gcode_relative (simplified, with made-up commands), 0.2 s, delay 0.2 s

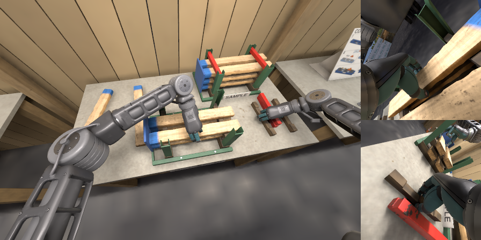R 492 -538 19, 32 0 -95, -1 100 -1, 17, tips 15 29 124, 24 61 125, 6 62 125, -10 40 64. L 439 -115 104, 0 -31 -95, 100 1 -1, 55, tips 14 -11 124, 24 -81 125, 6 -81 125, -10 -43 56. Base. Head -10 60. Camera 226 -12 606, 49 -9 -87, -17 -98 0

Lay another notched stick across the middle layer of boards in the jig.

T1 G91 G1 X0.0 Y0.4 Z3.4 A0.0 B0.0 C0.0 S2.4
T1 M100 (index) -0.8 -1.0 -0.4
T1 M100 (ring) 0.0 0.0 -1.6
T2 G91 G1 X0.1 Y0.5 Z3.4 A0.0 B0.0 C0.0 S64.6
T2 M100 (ring) 0.0 0.6 2.7
